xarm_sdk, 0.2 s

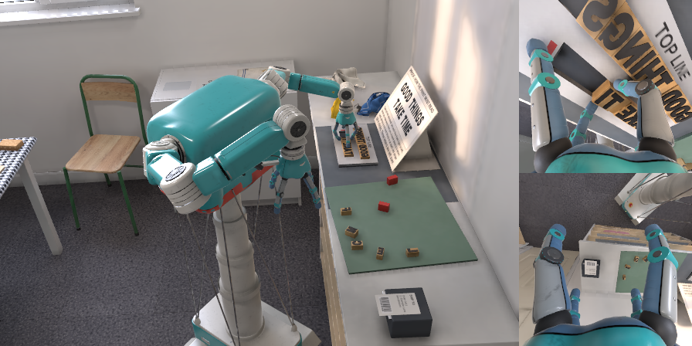R 446 -183 439, -1 0 -100, 0 100 0, 126, tips 0 -73 123, 72 0 123, 0 72 123, -72 0 123. L 79 676 32, 4 -6 -100, 79 62 0, 37, tips 0 24 123, 90 0 114, 0 -26 123, -89 0 113. Base. Camera 1110 -1042 1288, -55 60 -58, 77 63 -8
right.set_servo_cartesian([446.1, -182.6, 438.7, 179.9, -0.3, -180.0])
right.set_gripper_position(850)
right.move_thumb(0.0, -72.6, 123.2)
right.move_index(72.4, 0.0, 123.3)
right.move_middle(0.0, 72.4, 123.3)
right.move_ring(-72.4, 0.0, 123.3)
left.set_servo_cartesian([79.0, 676.3, 32.1, 180.0, 4.1, 128.0])
left.set_gripper_position(248)
left.move_thumb(0.0, 24.4, 123.1)
left.move_index(90.1, 0.0, 113.8)
left.move_middle(0.0, -25.8, 123.4)
left.move_ring(-89.3, 0.0, 113.3)
base.move(0.0, 0.0, 0.0)

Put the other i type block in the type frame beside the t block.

right.set_servo_cartesian([446.1, -182.7, 438.7, 179.9, -0.3, -180.0])
left.set_servo_cartesian([79.4, 676.4, 41.6, 179.9, 4.1, 128.0])
left.set_gripper_position(293)
left.move_thumb(0.0, 28.4, 123.1)
left.move_index(90.6, 0.0, 114.2)
left.move_middle(0.0, -29.8, 123.4)
left.move_ring(-89.4, 0.0, 113.2)
base.move(0.0, 0.2, 0.0)
